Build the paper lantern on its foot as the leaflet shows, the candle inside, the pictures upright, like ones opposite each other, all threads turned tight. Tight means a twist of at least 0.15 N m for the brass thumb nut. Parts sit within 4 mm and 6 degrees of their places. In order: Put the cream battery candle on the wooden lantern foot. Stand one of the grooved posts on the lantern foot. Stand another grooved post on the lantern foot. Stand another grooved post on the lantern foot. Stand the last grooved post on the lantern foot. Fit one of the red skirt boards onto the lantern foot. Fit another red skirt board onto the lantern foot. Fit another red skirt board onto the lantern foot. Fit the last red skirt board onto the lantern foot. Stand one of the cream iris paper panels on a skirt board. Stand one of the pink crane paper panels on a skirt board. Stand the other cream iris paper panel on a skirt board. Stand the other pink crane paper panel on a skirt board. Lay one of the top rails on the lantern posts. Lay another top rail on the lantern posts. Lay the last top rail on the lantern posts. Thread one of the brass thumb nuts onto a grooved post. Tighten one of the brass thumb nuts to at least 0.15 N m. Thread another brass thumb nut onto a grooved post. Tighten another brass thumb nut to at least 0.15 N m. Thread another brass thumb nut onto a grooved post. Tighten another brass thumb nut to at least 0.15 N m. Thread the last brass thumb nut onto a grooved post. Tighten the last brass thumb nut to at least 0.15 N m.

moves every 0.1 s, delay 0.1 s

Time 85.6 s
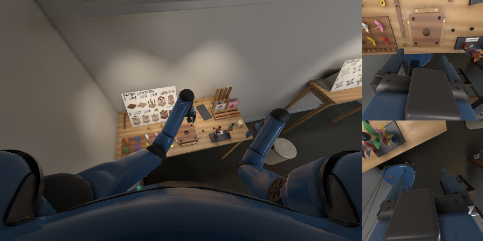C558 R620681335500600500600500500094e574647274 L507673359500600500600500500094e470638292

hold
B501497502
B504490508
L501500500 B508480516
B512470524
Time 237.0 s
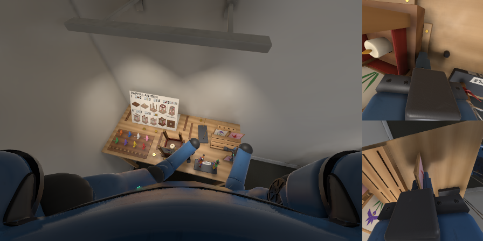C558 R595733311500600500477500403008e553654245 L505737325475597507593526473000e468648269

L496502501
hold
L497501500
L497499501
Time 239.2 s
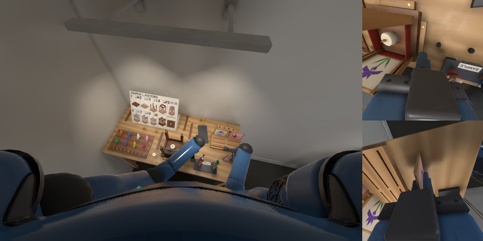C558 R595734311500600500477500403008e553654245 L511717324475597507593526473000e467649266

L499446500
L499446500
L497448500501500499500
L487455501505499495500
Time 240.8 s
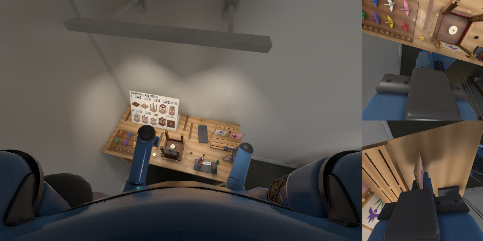C558 R595729311500600500477500403008e553654244 L448683318490599511598512482000e445654237

R500477499 L450510483496503497500
R500480500 L450510483495504497500
R500484500 L449510484495504497500
R500489500 L450510485496503498500
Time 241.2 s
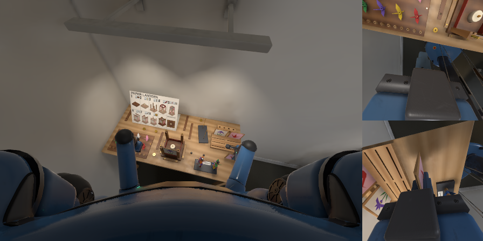C558 R594721311500600500477500403008e552654243 L426688311497600505597504476000e449653235

R500493500 L454509485496503498500
L464507488496503498500
R500498500 L476505492
L487503496
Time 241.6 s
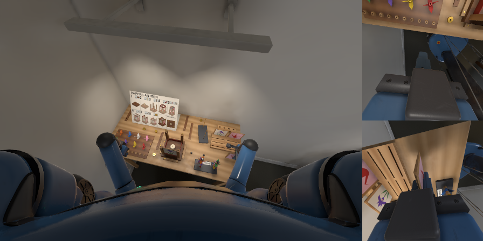C558 R595719310500600500477500403008e552654243 L411691306500600501596500473000e450654239

L496501498499500501500
hold
hold
R491495502500497500500
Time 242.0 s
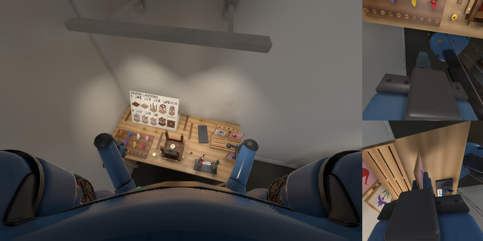C558 R594718310500600500477500403008e552654243 L410691306500600500596500473000e449654240

R479489505500493500500
R467484507500488500500
R459480508500485500500
R455478509500484501500
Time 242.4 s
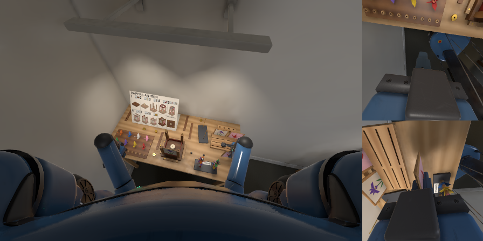C558 R581712313501600500494500400008e551654239 L410691306500600500596500473000e450654240

R454477510500483501500
R453477510500483501500
R453477510500483501500
R453477510499483501500
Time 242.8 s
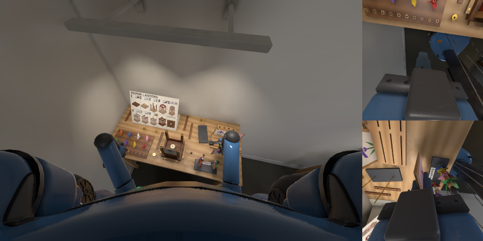C558 R561702318501600501519500402008e553654239 L410691306500600500596500473000e450654240

R453477510499483501500
R453476511500483501500
R453476510500483501500
R454477509502483501500
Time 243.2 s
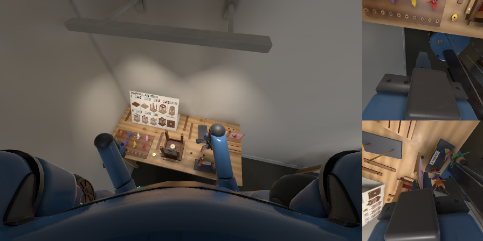C558 R540691322501600500544500410008e554654246 L410691306500600500596500473000e450654240

R455477509505483502500
R455477508507483503500
R456478508507484504500
R455479508506483503500
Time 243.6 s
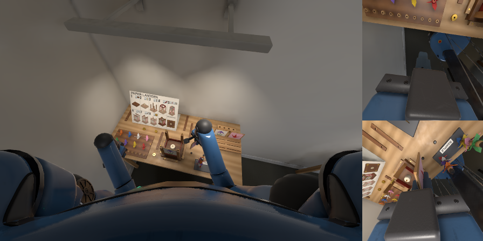C558 R520682326496600509565509424008e551654252 L410691306500600500596500473000e450654240

R453482509505482502500
R451487511503482501500
R450492512500482500500
R450494512499482499500
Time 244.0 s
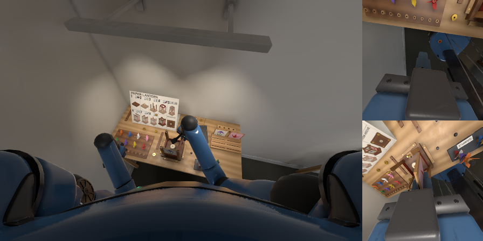C558 R499676330493599512583513445008e543652263 L410691306500600500596500473000e449654240

R450494512499482498500
R451494512498482498500
R453496511496483497500
R461502510495487495500
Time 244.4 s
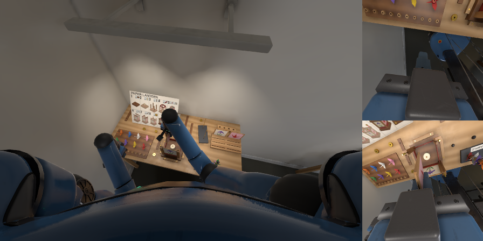C558 R477674335495600506595507469008e529645275 L410691306500600500596500473000e450654240

R472510508494491495500
R486517505496495497500
R496521502
R501520499500500500500
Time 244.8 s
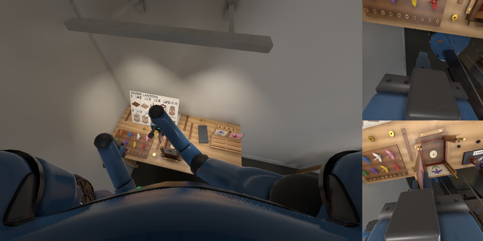C558 R470680337500600500597500478008e522641280 L410691306500600500596500473000e450654239

R501516499
R500511500
R500507500
R500504500
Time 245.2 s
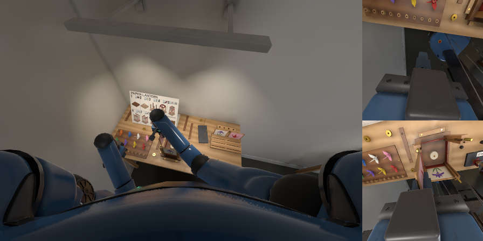C558 R469686337500600500597500478008e523642280 L410691306500600500596500473000e449654240

hold
hold
hold
hold
hold
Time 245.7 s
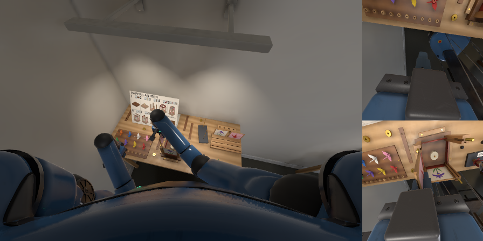C558 R469686337500600500597500478008e523642279 L410691306500600500596500473000e450654240

R500500500
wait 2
R500501499
R499503499
R499504500
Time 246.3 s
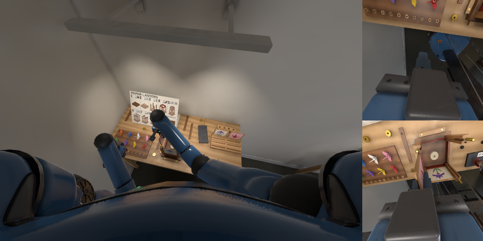C558 R469687337500600500597500478008e523642279 L410691306500600500596500473000e450654240

R499504500
R500505500
R500504500
R500502500
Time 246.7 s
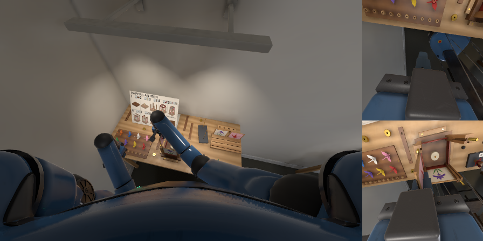C558 R469689337500600500597500478008e523642279 L410691306500600500596500473000e450654240

hold
hold
R500511500
R500522500
R501530500
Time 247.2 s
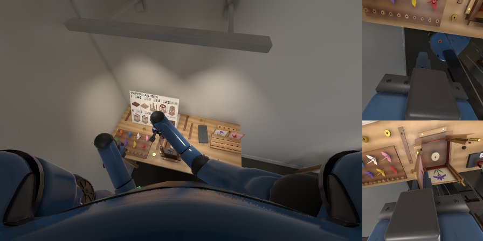C558 R469693337500600500597500478008e523642279 L410691306500600500596500473000e450654240

R500534500
R500536499
R500534499
R500528500
